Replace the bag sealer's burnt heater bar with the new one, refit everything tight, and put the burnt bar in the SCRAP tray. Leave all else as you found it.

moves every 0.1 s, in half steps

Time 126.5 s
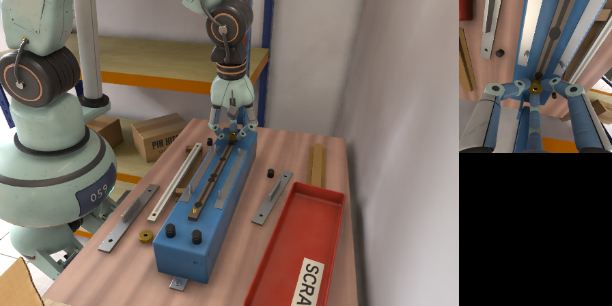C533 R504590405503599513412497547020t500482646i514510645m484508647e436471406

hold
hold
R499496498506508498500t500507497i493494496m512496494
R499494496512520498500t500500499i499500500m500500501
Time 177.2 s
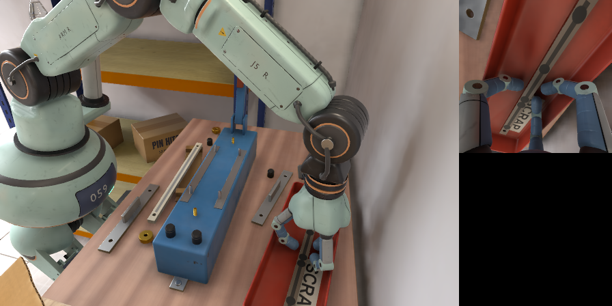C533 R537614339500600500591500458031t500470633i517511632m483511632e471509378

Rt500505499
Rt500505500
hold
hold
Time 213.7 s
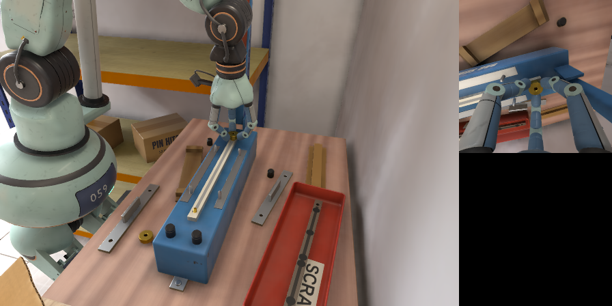C533 R504589405504599513585490551020t500483646i516508647m485510646e435470406

R500498500504602513500
R499498498504596513500i479491488m516487491
R499498498502560508500
R500500500501522504500
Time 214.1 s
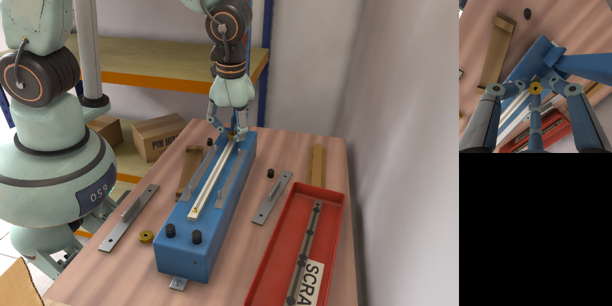C533 R504589405504599512599497489020t500482646i516508647m485509645e435470407

hold
Rt500510496i484495492m510491495
R499498498502500499500t500507497i488496494m507493496
R499496498508500498500t500503499i496498498m503498499
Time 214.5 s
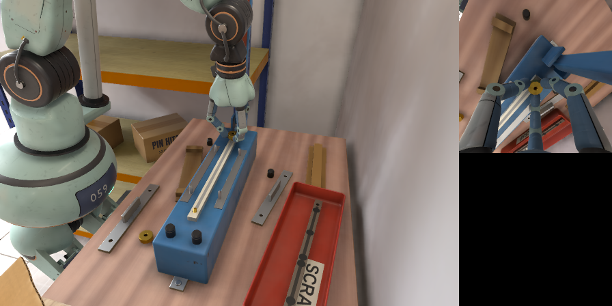C533 R504589405504599513599498488020t500482647i516509647m485509646e435470406

R499496498511492496500t500499500i501500500m500501500
R499496498505456490500t500497500i503501500m498502500
R499498498499420484500t500496500i504502500m496502500
R500500500494402481500t500495500i505503500m495503500
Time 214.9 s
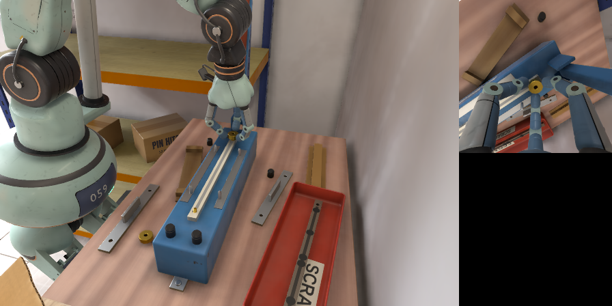C533 R504588405506598518595489528028t500478647i519511647m481511646e435470406

R500500500494398481500
R500500500494398481500i502501500
R500500500494398481500
R500500500494398481500
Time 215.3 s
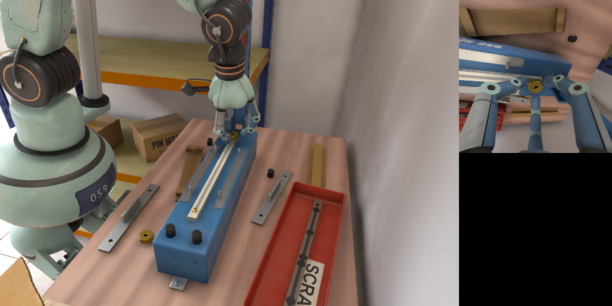C533 R504588405506598518546482587034t500475647i522512647m478513646e435470406

R500500500494400481500
R500500500494400481500
R500500500494398481500
R500500500494398481500
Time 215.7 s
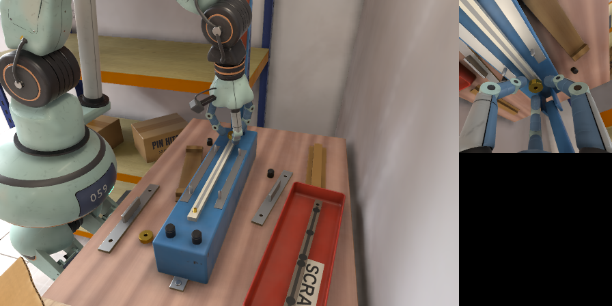C533 R504588405506598518481484597034t500475647i522512647m478513646e435470406

R500500500494398481500
R500500500494398481500
R500500500494406483500
R500500500497442490500
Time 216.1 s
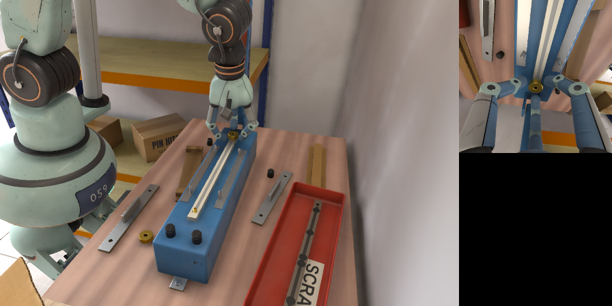C533 R504588405505598518416495553034t500475647i522512647m478512646e435470406

R500500500499478496500
hold
Rm500500501
Rt500506500i495497500m503498501
R499504503494502502500
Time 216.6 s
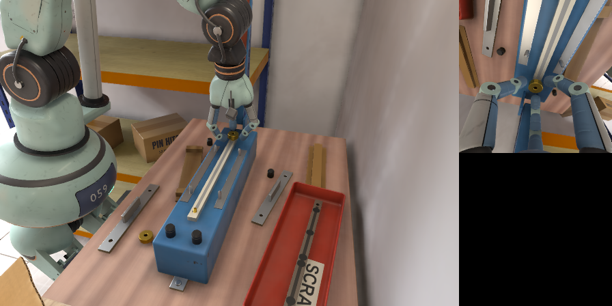C533 R504588405505598518413496550032t500476647i521512647m479512647e435470406

R499506503490502503500t500506500i495497500m505497500
R501504502t500506500i495497500m505497500
R500500500499506503500t500501500i495497500m505497500
R500500500500542506500t500504498i495498498m505497498
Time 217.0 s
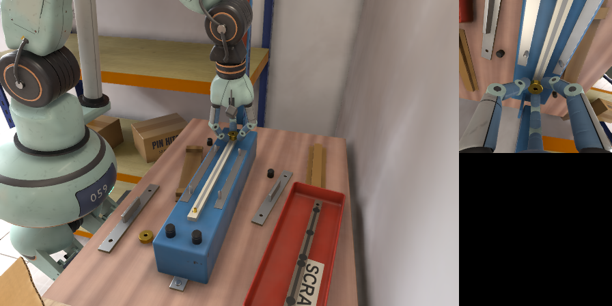C533 R504589405504599513415496552023t500481648i516509648m483510648e435470406

R500502500502580512500t500510495i489494493m512493493
R500502500504600513500t500516492i482491489m518489488
R500500500504604513500t500516492i481490488m519487488
R500498500504602513500
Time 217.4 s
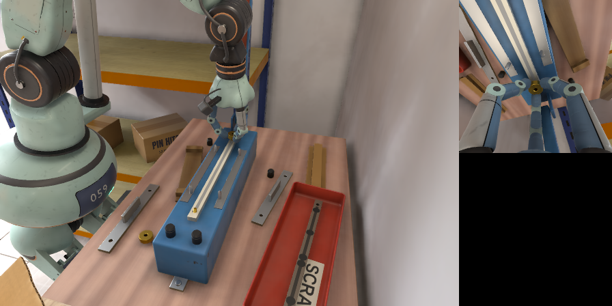C533 R504589405504599513458490590020t500483646i515508647m484511647e435470406

R500498500505602515500
R500498500505602515500i480491489
R500498500504602513500
R500498500504602513500
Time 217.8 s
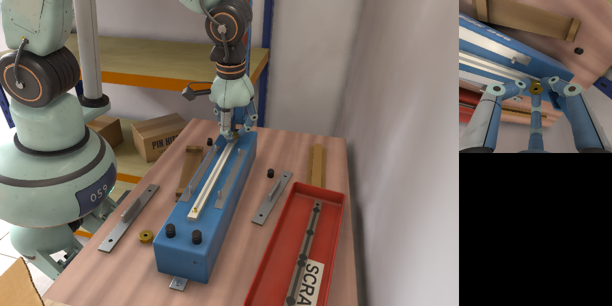C533 R504589405504599513542487590020t500483646i516508647m485511646e435470406

R500500500505604515500
R500500500505604515500
R500498500504602513500i479490487m516486489
R500498500504602513500
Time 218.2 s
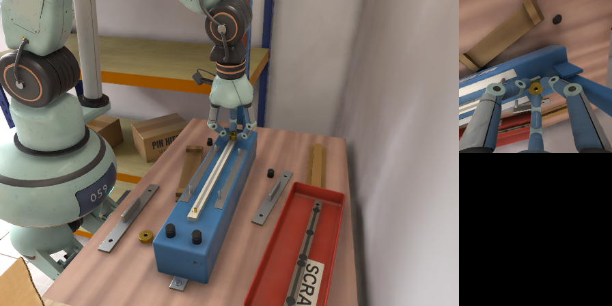C533 R504589405504599513594492534020t500483646i516508647m485510646e435470406

R500500500504596513500
R499500498503560510500
R499498498503522503500
Ri479491488m515487491
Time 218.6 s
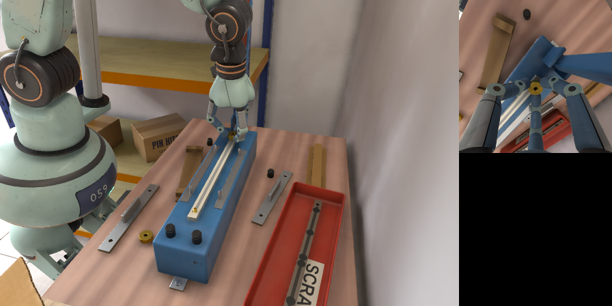C533 R504589405504599513599498489019t500483646i516508647m486510645e436470406

hold
Rt500512495i483493491m511490494
R499496498506500498500t500504498i494498497m504496498
R499494498510492497500t500499500i501500500m499500500
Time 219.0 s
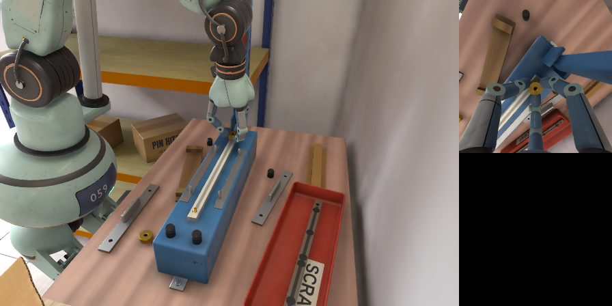C533 R504589405505599515599497488020t500482647i516508647m485510646e435470406

R499496498506456492500t500497500i503502500m498502500
R499498498499420484500t500495500i504502500m496502500
R500500500496404480500t500494499i506504499m494503500
R500500500494400481500t500496500i504503500m496502501
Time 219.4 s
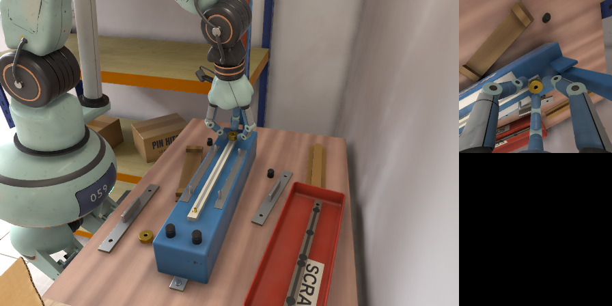C533 R504588405506598518592488537030t500477647i520511647m481512646e435470406

R500500500494398481500i502502500m498500501
R501500502494400481500i500501500
R500500500494400481500
R500500500494398481500
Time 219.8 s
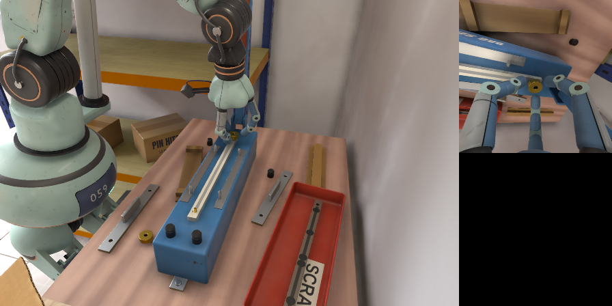C533 R504588405506598518539481590034t500475647i522513647m479512647e435470406

R500500500494398481500
R500500500494400481500
R500500500494400481500
R500500500494400481500
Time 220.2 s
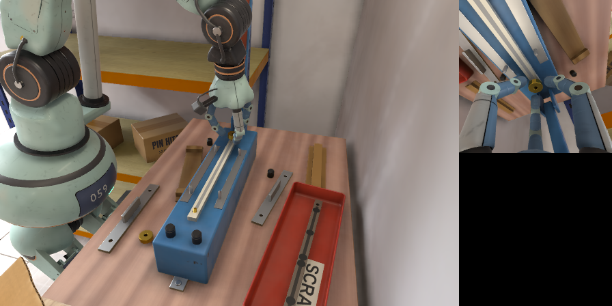C533 R504588405506598518463485592034t500475647i522513647m479512647e435470406

R500500500496400480500
R500500500496406482500m499501500
R500500500497442490500
R500500500499478496500
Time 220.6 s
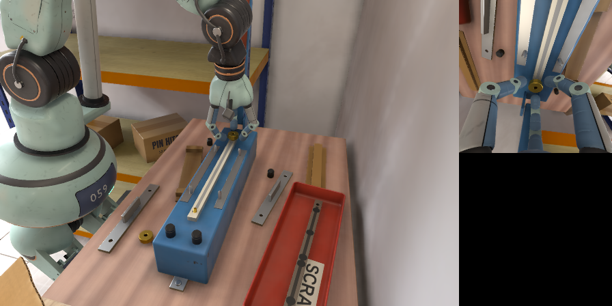C533 R504588405505598518415494553034t500475647i522513647m479512647e435470406

hold
hold
R499504503494502502500t500506500i496498500m504498500
R501506502489502504500
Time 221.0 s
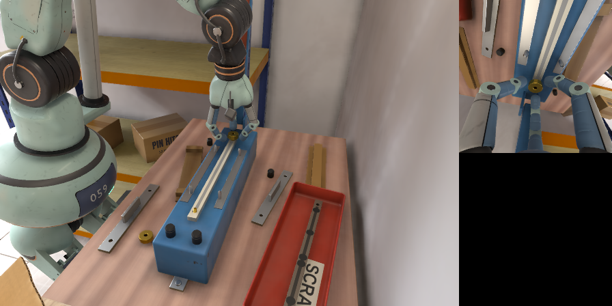C533 R504588405505598518414495551034t500475647i522513647m479512647e435470406

Rt500506500i496497500m504498500
R500502500496506501500t500506500i496497500m504498500
R500500500500542506500t500501500i496497500m502499500
R498500501504580511500i495498500m500500499
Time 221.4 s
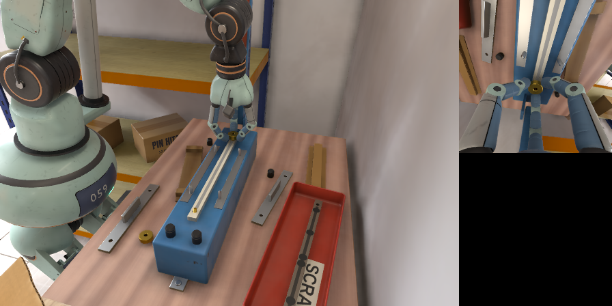C533 R504589405504599513422495563023t500481648i517509647m483511647e436471406

R500500500504598513500t500506498i496498498m505496498
R500500500504602513500t500512495i489495494m512492494
R500500500504602513500t500517492i483491490m519488490
R500500500505602515500t500517491i481490488m519487488
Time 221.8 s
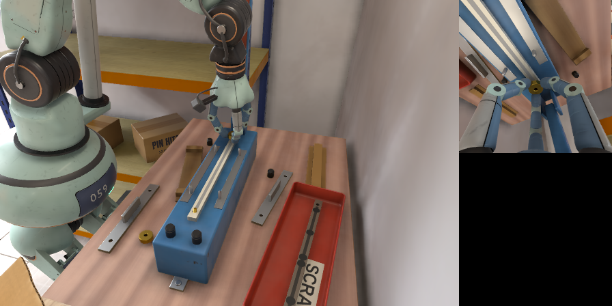C533 R504589405504599513477488597021t500482647i516508647m484511647e435470406

R500500500505602515500
R500498500504602513500m518486489
R501498502502602514500i480490488
R501498502505602515500
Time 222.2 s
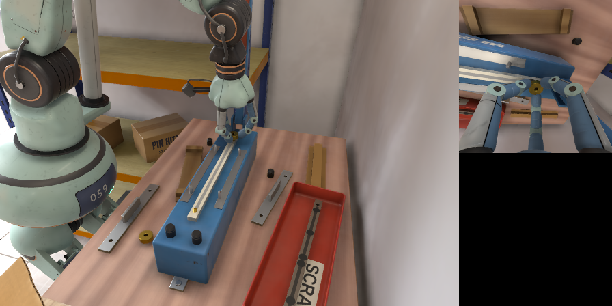C533 R504589405504599513560488579020t500483646i516508647m485510646e436470406

R500498500505602515500
R500500500504602513500
R500500500504602513500
R500498500504594513500t500516493i480491488m516487490
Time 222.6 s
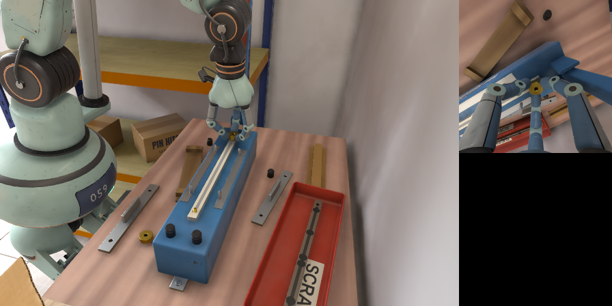C533 R504589405504599513599494515020t500483646i516508647m485510646e435470407

R500500500503560510500
Rt500514494i482493490m513489492
R499500498t500512494i485494492m511491494
hold
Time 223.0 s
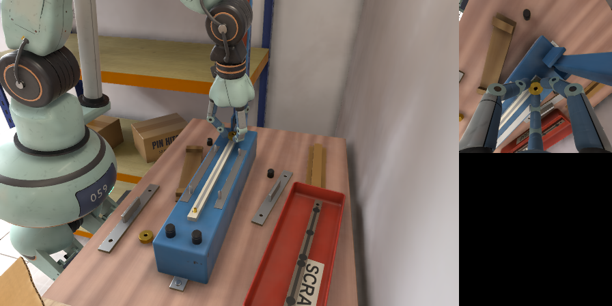C533 R504589405504599513599498489020t500483647i516509647m485509646e436471406

R499500498502500499500t500509496i489495494m508493496
R499498498506500498500t500503499i496498498m503498499
R499496498510494497500t500499500i501500500m499500500
R499496498505458490500t500497500i502501500m497501500
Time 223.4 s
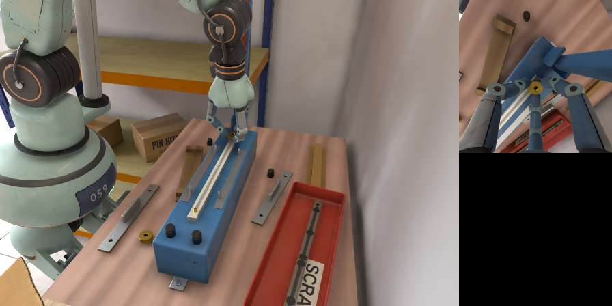C533 R504589405505599516599497490022t500482647i517509647m484510646e435470406

R500498500499420484500t500495500i504502500m496502500
R500500500496402482500t500493499i505503500m494504500
R500500500494398483500t500495499i503502500m497502500
R502500499494398481500t500498500
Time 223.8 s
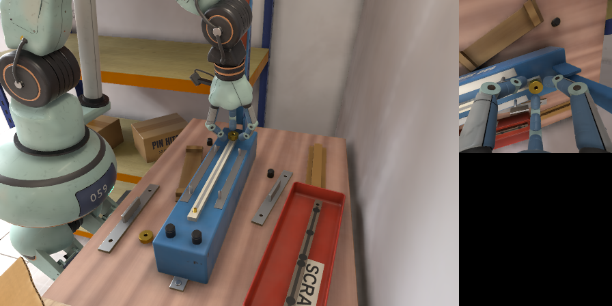C533 R504589405505598518588487546033t500476647i521511647m479512646e435470406

R500500500496398480500i500501500
R500500500496398480500
R500500500494400481500
R500500500494398481500
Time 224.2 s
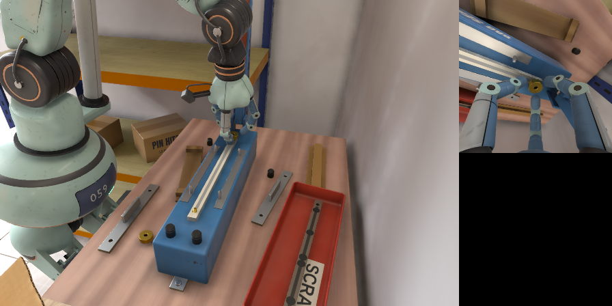C533 R504588405505598518520481596034t500475647i521512647m479512646e435470406

R500500500494400481500
R500500500494400481500
R500500500496400480500
R500500500496398480500
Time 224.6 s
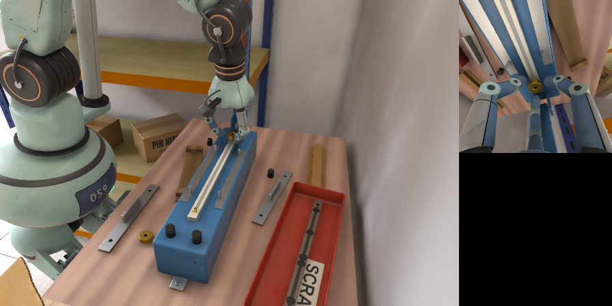C533 R504588405505598518446487583034t500475647i521513647m479512646e435470406

R500500500494404481500m499501501
R501500502496440489500
R500500500499478496500
hold
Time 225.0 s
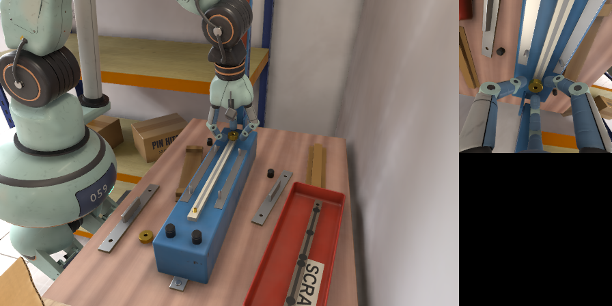C533 R504588405505598518414495551034t500475647i521513647m479511646e435470406

hold
R499502503494502502500t500506500i495497500m504498500
R499506503490502503500
R501504502492500502500t500506500i495497500m504498500
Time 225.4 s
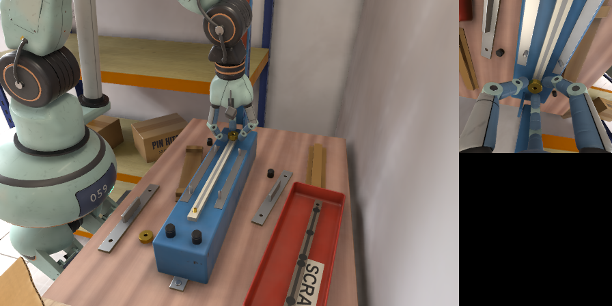C533 R504589405504599516414496551029t500478647i519511647m481511647e435470406

R503502501496506501500t500506500i495497500m504498500
R500500500500542506500t500501500i495497500m501500500
R498500501504582511500t500504498i496497498m504497498
R500502500504600513500t500510495i489494493m511493494
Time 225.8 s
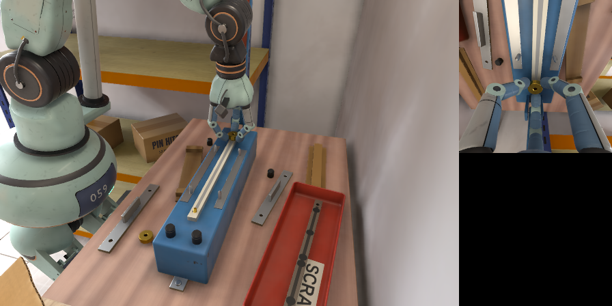C533 R504589405504599513427494568023t500481648i516509648m483511647e435470406

R500500500504602513500t500516492i482491489m518489490
R500500500504602513500t500516492i480490488m519487489
R500500500504602513500
R500498500505602515500
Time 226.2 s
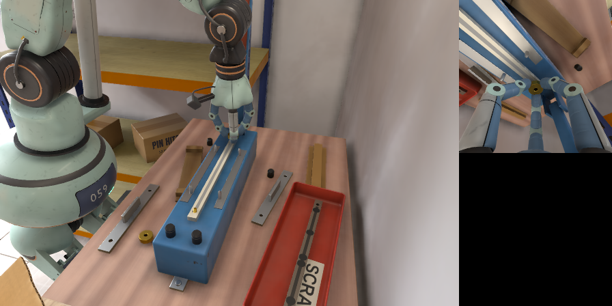C533 R504589405504599513495487599020t500483646i515508646m484511646e435470406

R500498500505602515500i480491488m517487489
R500500500504602513500
R500498500504604513500
R500498500505602515500
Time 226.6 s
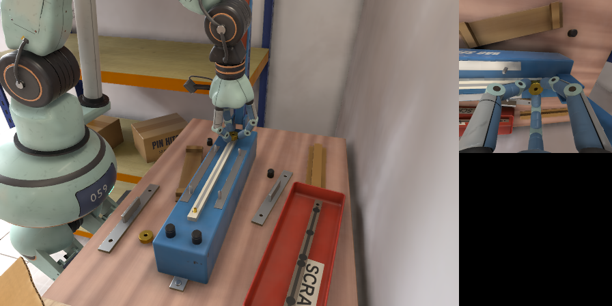C533 R504589405504599513567488573020t500483646i516508647m485510646e435470406

R502500499505602515500
R500500500504602513500
R499498498504594513500
R499498498503560510500i479491488m515487491
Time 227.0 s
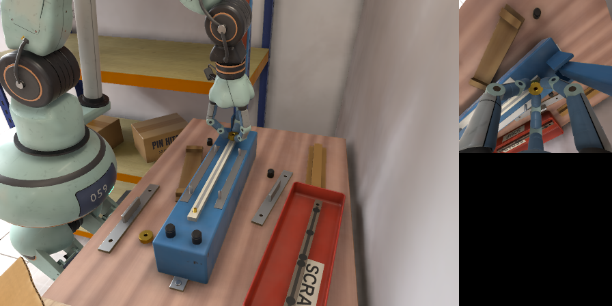C533 R504589405504599513600495506019t500483646i516508647m485510645e436471406

R500500500501522504500
hold
hold
R499498498506500498500t500511495i484493492m512491494
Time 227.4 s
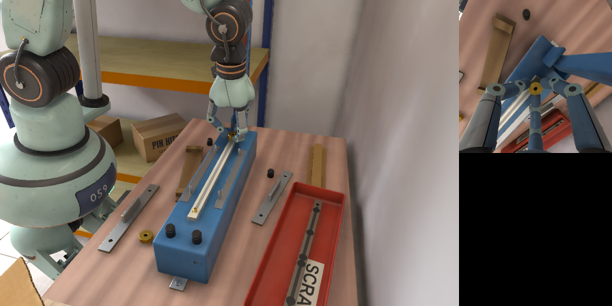C533 R504589405504599513599498488019t500483646i516509647m485509645e436471406

R499494496511492494500t500504498i494498497m504497498
R499496498507456489500t500499500i501500500m499500500
R499498498499420485500t500497500i503501500m498502500
R500500500494402483500t500495500i505502501m496503500
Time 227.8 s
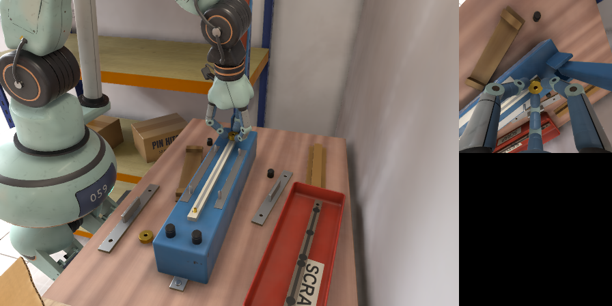C533 R504589405506598518599492510022t500481647i516510646m483509646e435470406

R500500500494398481500t500494500i506503500m495504500
R500500500494398481500t500496500m496502501
R500500500494398481500i502501500m498501501
R501500502494398481500
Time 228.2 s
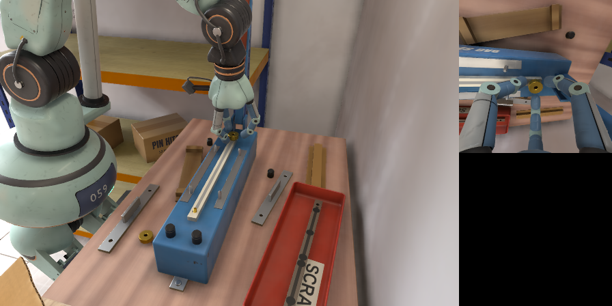C533 R504589405505598518563483576034t500475647i522512647m479513646e435470406

R500500500494400481500
R500500500494400481500
R500500500496398480500
R500500500496398480500
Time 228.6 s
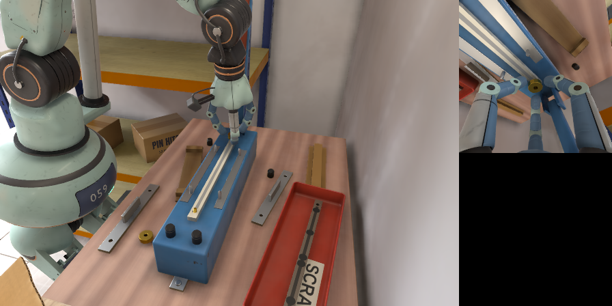C533 R504589405506598518481483597034t500475647i522512647m478513647e435470406

R500500500494398481500
R500500500494398481500
R500500500494406483500
R500500500496442489500
